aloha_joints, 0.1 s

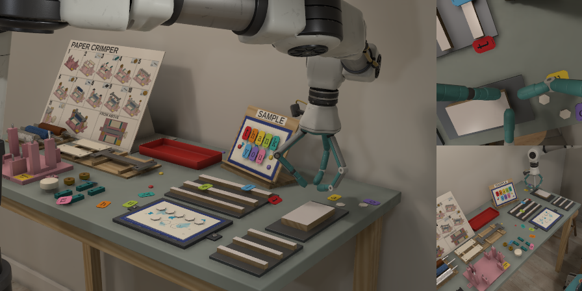R joints 83 24 -109 45 -76 71 -116, 676 -171 28, -5 4 -100, 71 -70 -6, 26, tips 0 -19 168, 17 10 168, -17 10 168. Torso joints 453. Base. Camera -344 -830 510, 71 64 -29, 67 -74 0
[1.447, 0.414, -1.901, 0.784, -1.329, 1.246, -2.028, 0.15, 0.000, -0.019, 0.168, 0.017, 0.010, 0.168, -0.017, 0.010, 0.168, 0.453, 0.000, 0.000, 0.000]

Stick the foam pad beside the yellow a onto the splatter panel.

[1.395, 0.298, -1.872, 0.434, -1.285, 1.293, -2.289, 0.15, 0.000, -0.019, 0.168, 0.017, 0.010, 0.168, -0.017, 0.009, 0.168, 0.453, 0.000, 0.000, 0.000]
